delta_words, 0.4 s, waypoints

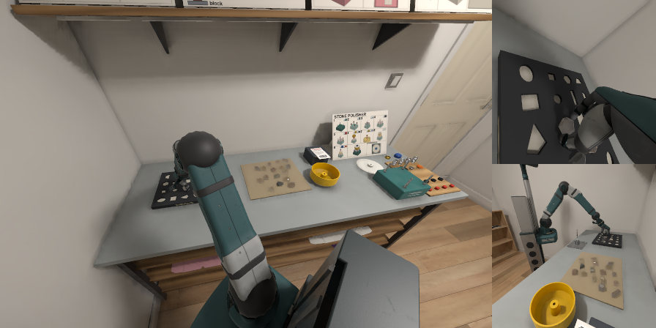R -325 647 609, 10 99 10, -71 0 70, 21, tips 15 22 124, 15 70 125, 6 45 62. Base. Head -51 39. Camera 1443, 0 63 78, 100 0 0

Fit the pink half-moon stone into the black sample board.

R right 14 up 23 away 3 tipnear 1 cw 3 tipleft 1 open 1t500500500i501502500m500499504 E500500
